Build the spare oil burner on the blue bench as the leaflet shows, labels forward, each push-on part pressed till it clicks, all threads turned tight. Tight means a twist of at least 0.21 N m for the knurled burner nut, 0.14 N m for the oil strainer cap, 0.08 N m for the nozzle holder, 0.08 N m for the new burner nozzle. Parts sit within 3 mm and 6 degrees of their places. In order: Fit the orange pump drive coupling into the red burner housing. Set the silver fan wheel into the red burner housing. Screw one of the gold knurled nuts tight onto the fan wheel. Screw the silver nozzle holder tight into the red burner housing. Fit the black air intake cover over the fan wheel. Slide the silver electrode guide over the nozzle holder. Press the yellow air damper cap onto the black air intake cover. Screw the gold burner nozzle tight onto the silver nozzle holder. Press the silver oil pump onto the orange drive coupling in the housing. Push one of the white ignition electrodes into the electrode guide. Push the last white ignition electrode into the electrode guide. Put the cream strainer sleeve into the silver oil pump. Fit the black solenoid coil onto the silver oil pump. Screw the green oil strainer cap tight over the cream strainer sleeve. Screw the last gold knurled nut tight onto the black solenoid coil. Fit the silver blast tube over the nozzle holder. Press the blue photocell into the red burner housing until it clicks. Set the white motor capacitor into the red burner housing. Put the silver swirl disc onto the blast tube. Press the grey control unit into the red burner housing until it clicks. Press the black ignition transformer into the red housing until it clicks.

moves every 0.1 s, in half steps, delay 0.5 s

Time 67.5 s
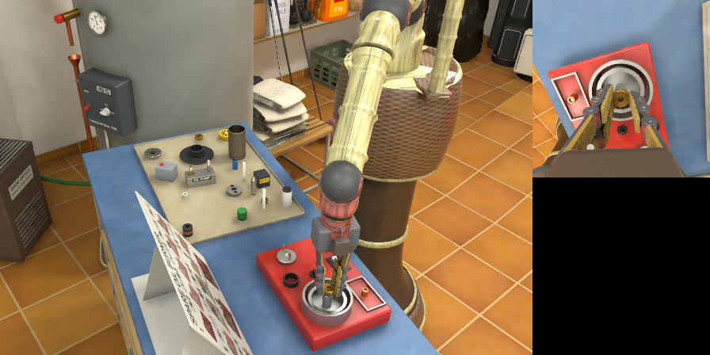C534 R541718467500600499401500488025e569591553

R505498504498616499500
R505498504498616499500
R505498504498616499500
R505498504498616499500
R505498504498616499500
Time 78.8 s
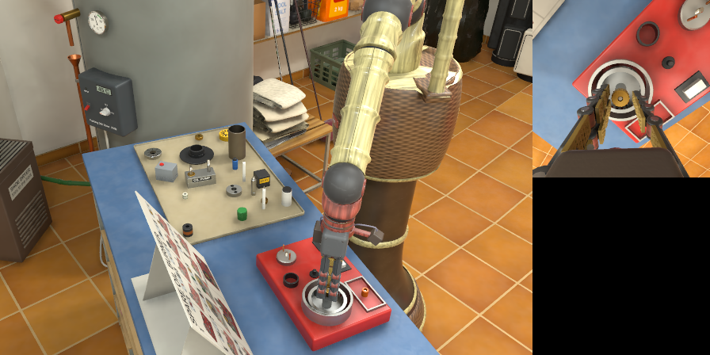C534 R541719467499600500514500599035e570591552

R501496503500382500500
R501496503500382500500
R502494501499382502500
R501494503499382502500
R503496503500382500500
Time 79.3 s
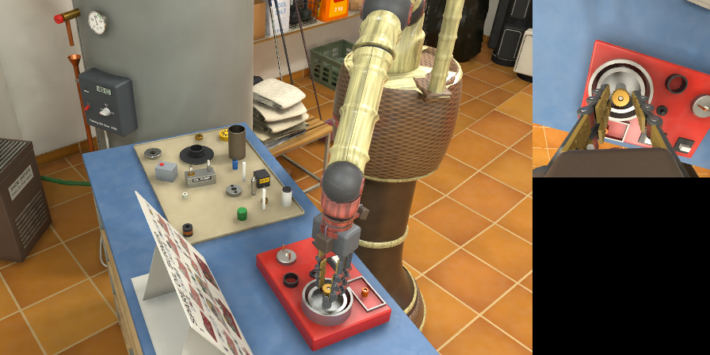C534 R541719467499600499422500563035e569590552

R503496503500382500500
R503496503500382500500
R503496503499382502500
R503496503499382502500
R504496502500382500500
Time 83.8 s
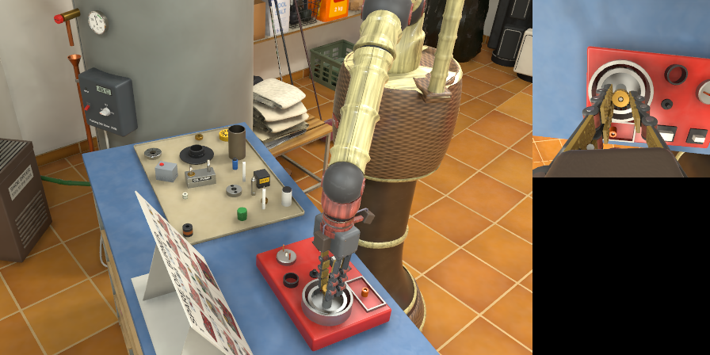C534 R541719467498600499452500588026e569590553

R503496503498618499500
R503496503498618499500
R503496503500618500500
R504496502500618500500
R504496502500594500500
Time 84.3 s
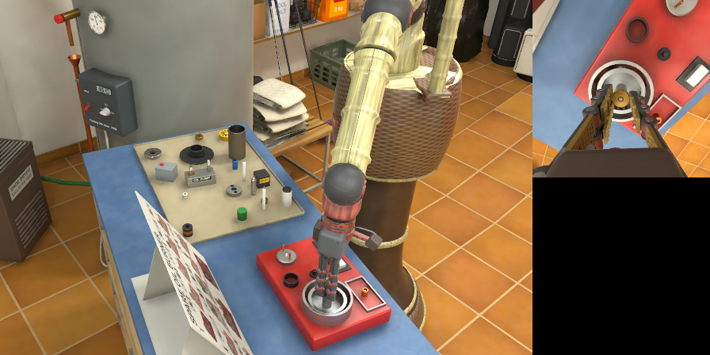C534 R541719467498600501551500586025e570591552

R503496503500550500500
hold
hold
hold
R503496503498500499510
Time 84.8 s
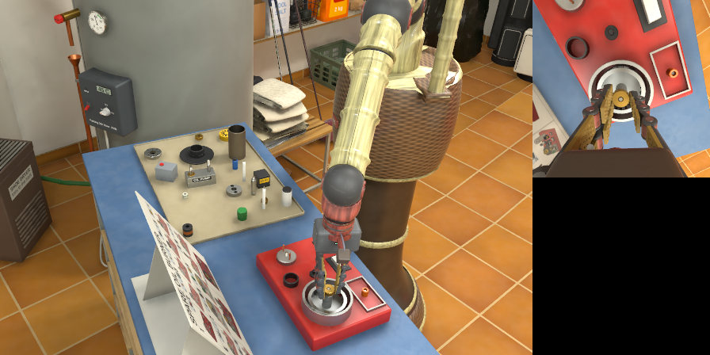C534 R541719467499600502600501500025e570592552

hold
hold
hold
hold
hold
R501494503500474500500
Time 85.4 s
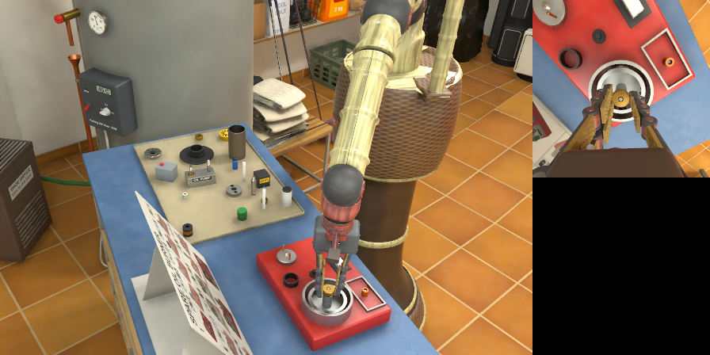C534 R541719467500600501599500487025e569592552

R501494503500430500500
R503494503500398500500
R502496505499386502500
R502496505499384502500
R500496504499382502500
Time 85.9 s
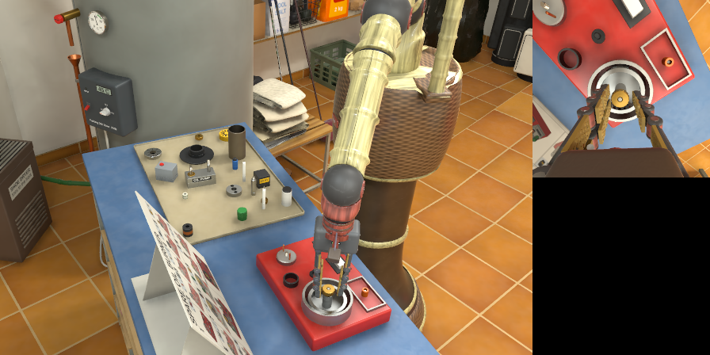C534 R541719467500600501599500489036e569592552

R500496504500382500500
R500496504502384501500
R500496504502384501500
R501496503500384500500
R501496503500384500500
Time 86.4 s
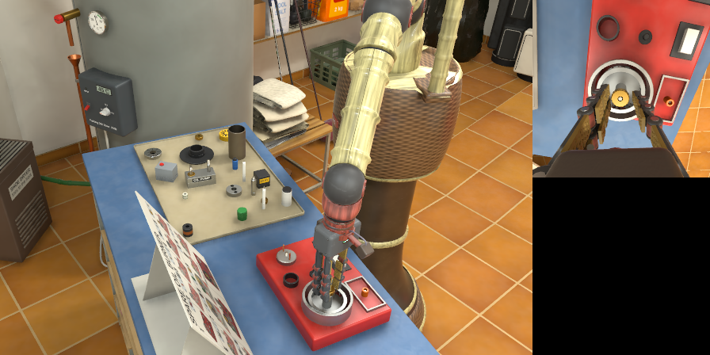C534 R541719467499600500570501571036e570591552

R501494503499384502500
R501494503499382502500
R501494503500382500500
R501496503500384500500
R501496503500384500500
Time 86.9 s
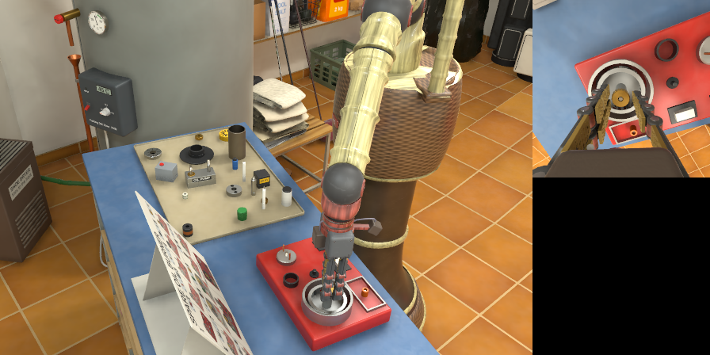C534 R541719467499600499475500597036e569591552

R501496503500384500500
R501496503500384500500
R503496503499384502500
R503496503499382502500
R504496502500382500500
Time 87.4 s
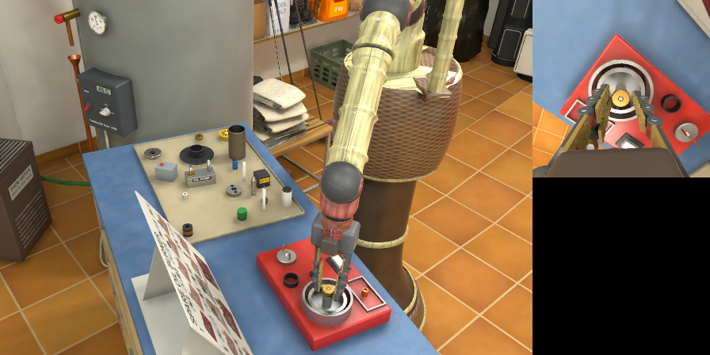C534 R541719467500600499404500529036e569591552

R504496502500384500500
R501496503500384500500
R501494503499384502500
R503494503499384502500
R505494504500382500500
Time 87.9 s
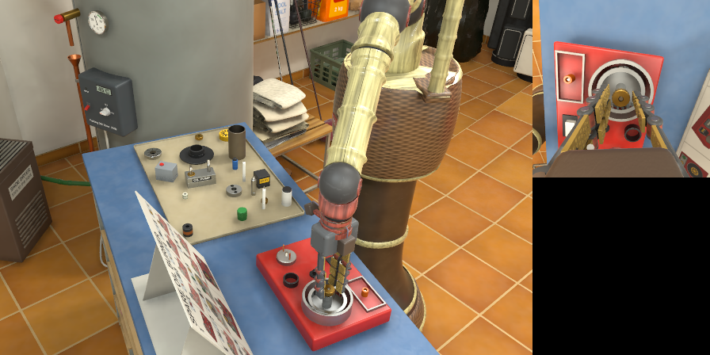C534 R541719467501600499426500432036e569591552

R503494503500382500500
R503496503500384500500
R503496503500408500500
R503496503500452500500
hold
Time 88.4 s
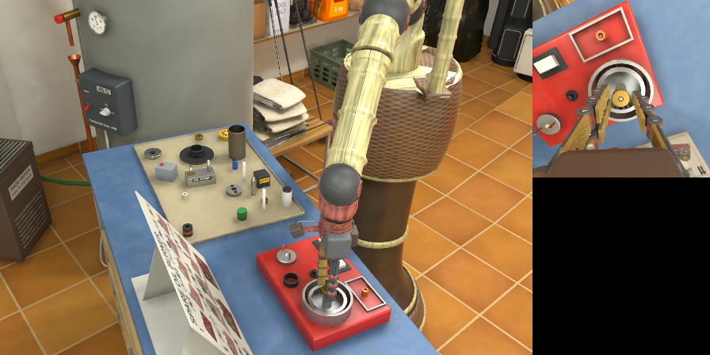C534 R541719467501600501519501402036e569592552

R503496503e497512492
R503496503498500499480
hold
hold
hold
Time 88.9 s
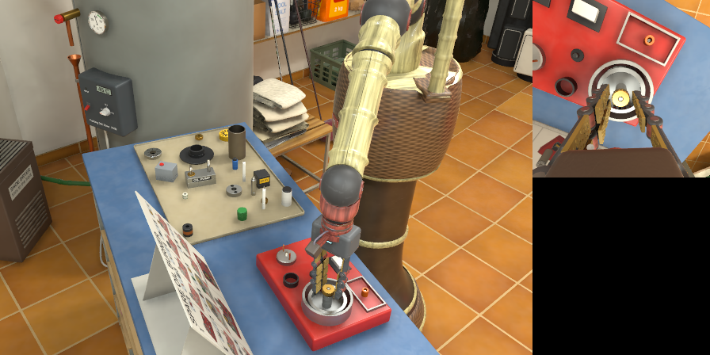C534 R541719467501600502580501440036e569593552

hold
hold
hold
hold
hold
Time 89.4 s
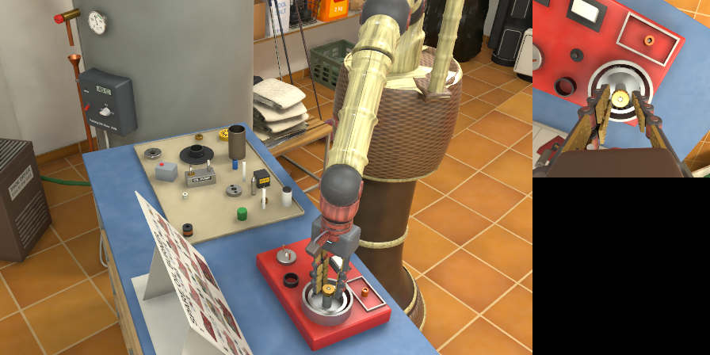C534 R541719467501600501580500440032e569593552

hold
R503496503500524500500
R501496503500568500500
R501496503500604500500
R501496503500616500500
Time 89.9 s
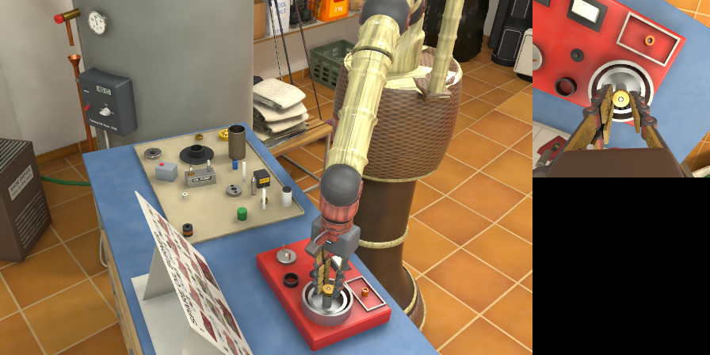C534 R541719467501600501580500440025e569593552

R501496503500618500500
R501496503500618500500
R501496503500618500500
R501496503500616500500
R500496504500616500500
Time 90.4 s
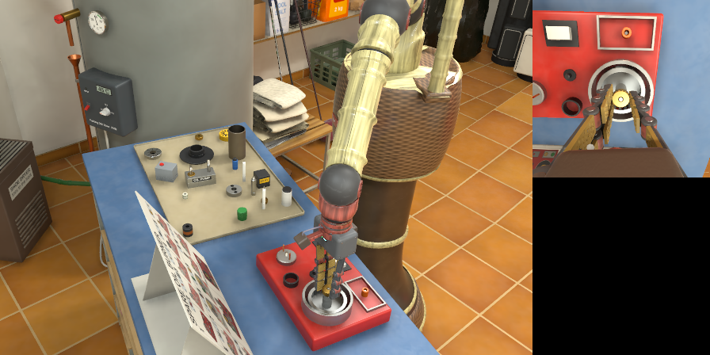C534 R541719467501600501541500409025e569593552

R500496504500618500500
R500496504499618497500
R502496505498618499500
R502496505500616500500
R502496505501616498500
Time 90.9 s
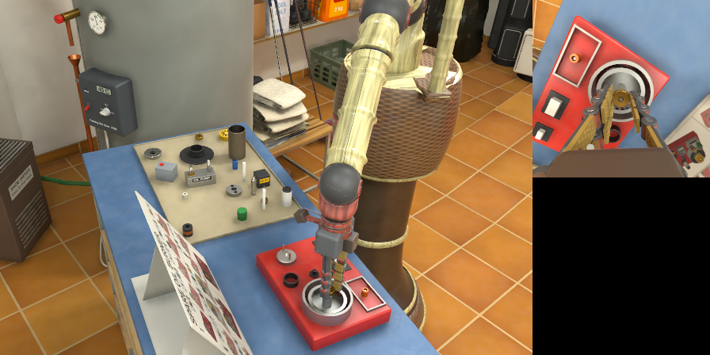C534 R541719467501600499443500418025e569592552

R502496505499618497500
R502496505498618499500
R502496505498618499500
R504496506499618497500
R504496506499618497500
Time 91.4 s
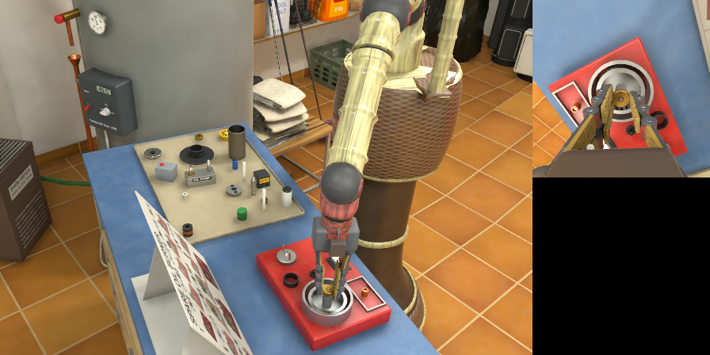C534 R541719467500600499400500507025e569591552

R504496506498616499500
R505496504498616499500
R505496504498618499500
R505496504498618499500
R505496504498618499500
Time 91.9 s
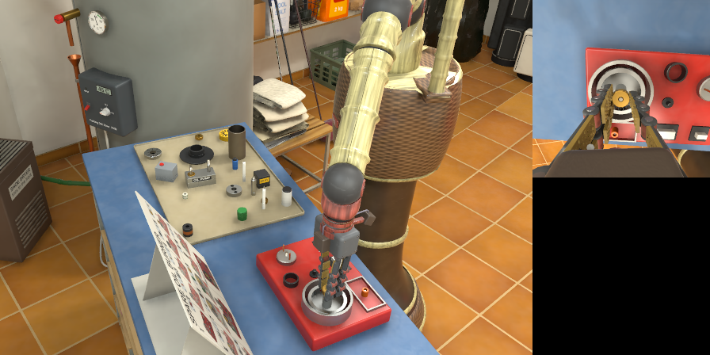C534 R541719467499600499456500590025e569591552

R505496504498610499500
R503496503500596500500
R503496503500576500500
R502496505500554500500
R502496505500532500500
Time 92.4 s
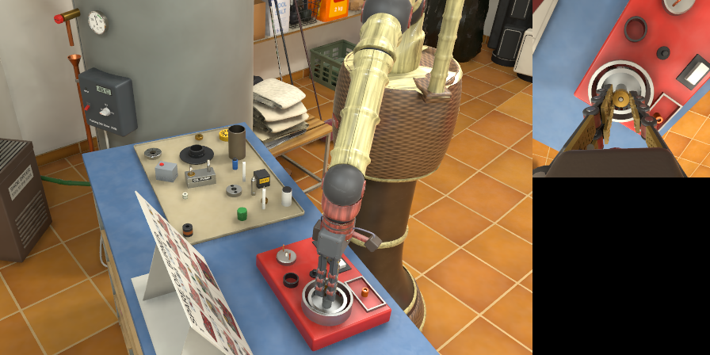C534 R541719467499600501553500585025e570591552

R503496508
hold
R503496508500504500500
Re499520487
hold
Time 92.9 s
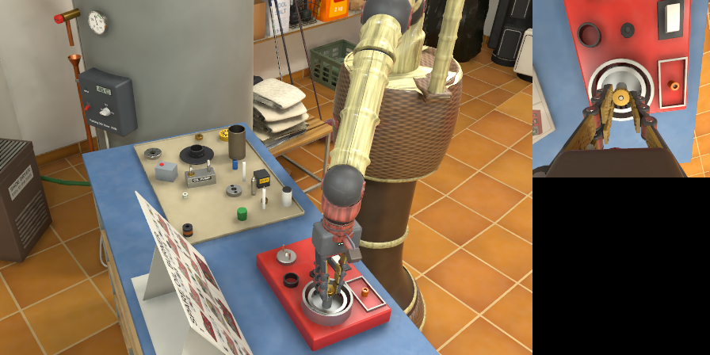C534 R541719467499600501594500533025e569592552

R503496508502504501500
hold
hold
R503496508502502501510
hold
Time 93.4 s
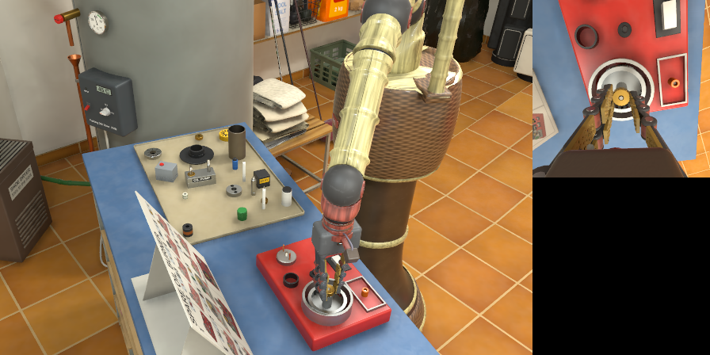C534 R541719467499600500595500531025e569591552

hold
hold
hold
R503496503500502500500
hold
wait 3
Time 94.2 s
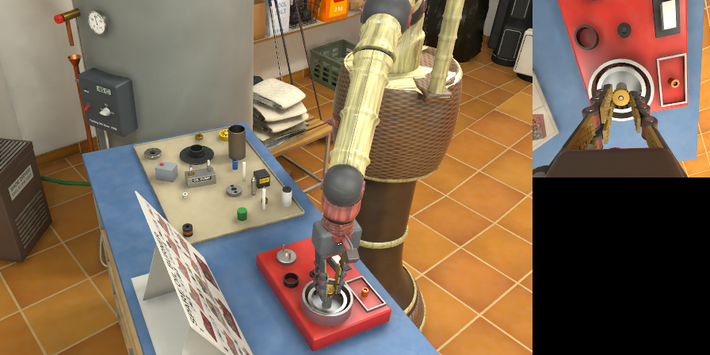C534 R541719467499600501595500530028e569591552

hold
hold
hold
R502478505
R501462509500498500500
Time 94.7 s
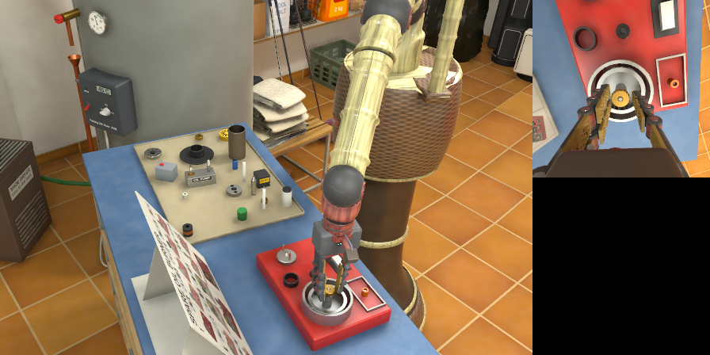C534 R541720467499600501596500529035e569592551

R494454524500492500500
R486464548500484500500
R474472576500470500500
R464478594500456500493
R462484604500444500500
R463488606500440500500
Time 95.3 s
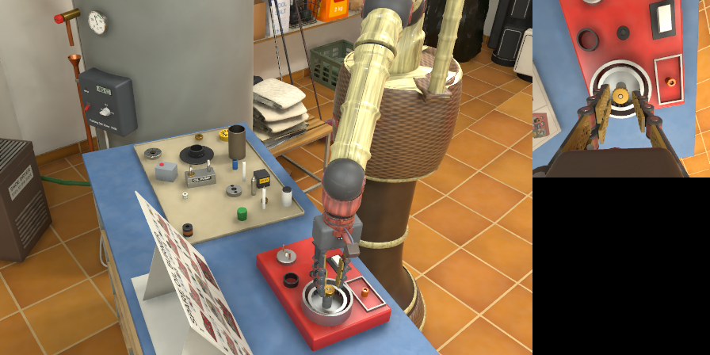C534 R541715468499600501595500530035e570589552

R465492607500440500500
R463494606502440501500
R463496606502440501500
R464496604502438501500
R463496606502438501500
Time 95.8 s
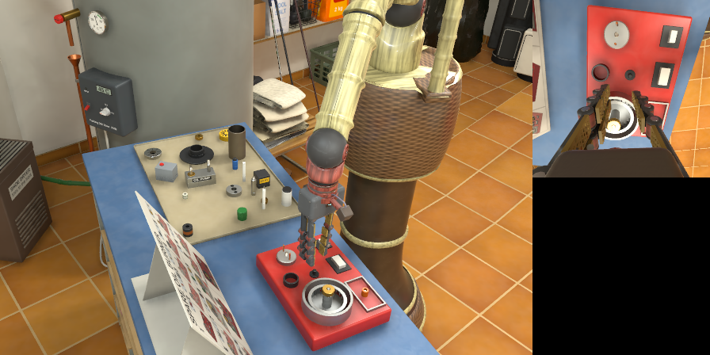C534 R533710488499600500579501561035e565573562

R461496605502438501500
R463498606502440501500
R463500606502440501500
R463500606502438501500
R463502606502438501500
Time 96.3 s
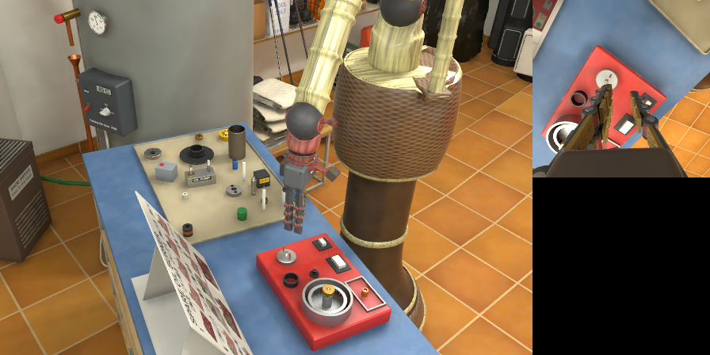C534 R523710515499600499536501593028e559561575

R463502606502438501500
R463504606502438501500
R462504604502438501500
R463506606502440501500
R462508604501440503500
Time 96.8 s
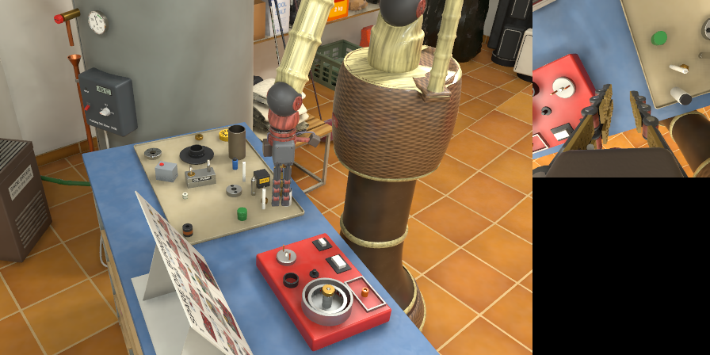C534 R513710541500600499483501599028e551554588

R465512602501444503500
R470516591502454501500
R476520577502466501500
R483524549502480501500
R492524525502490501500
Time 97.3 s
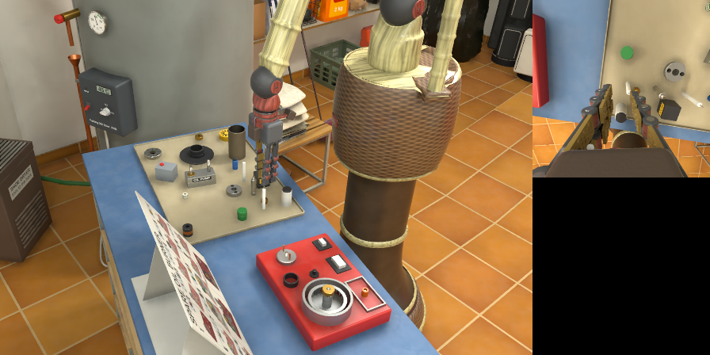C534 R502712568500600499435501576028e543551601

R499516508
Re486504487
hold
hold
R501476503499514502500
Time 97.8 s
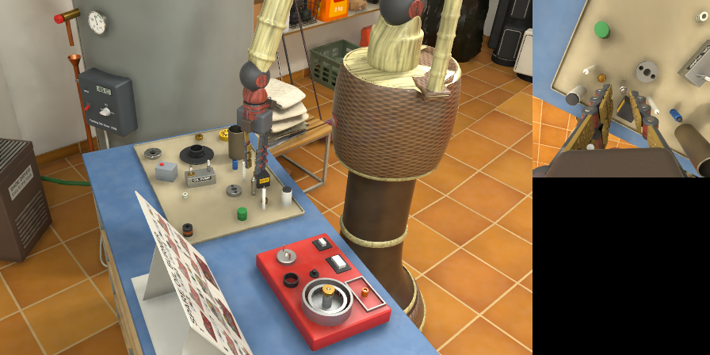C534 R496718586501600499415501552028e535553611

R501456503499532502500
R501432503500554500500
R503424503500568500500
R501418503500576500500
R501422503500574500500
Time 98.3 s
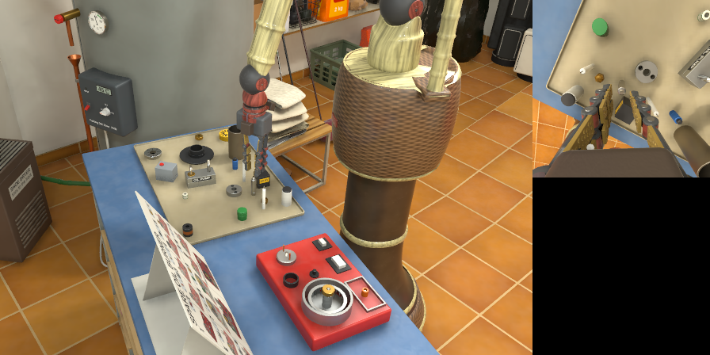C534 R496719587500600500415501552028e533555610

R501440503501562498500
R504462502501548498500
R502494501501532498500
R499516502500520500500
R501520503
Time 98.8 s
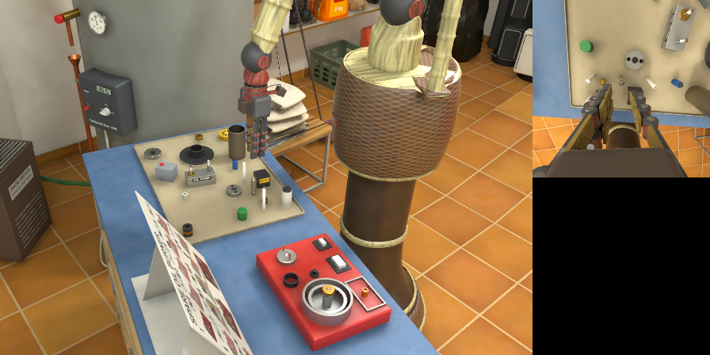C534 R495702587499600499453500588028e541543615

R501506503
hold
hold
hold
R501502503500494500500
